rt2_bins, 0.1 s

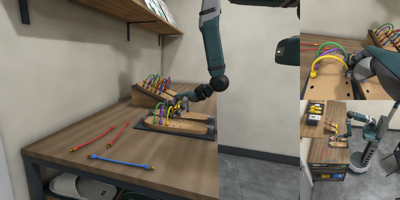R 504 107 48, 31 44 -85, 92 -36 15, 1, tips 16 40 124, 25 53 126, 8 58 126. Base. Camera 219 822 307, 48 -84 -25, -87 -50 1

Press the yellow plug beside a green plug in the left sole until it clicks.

0 129 128 128 128 128 128 255 128 128 128 128 128 128 128 128 128 128 128 128
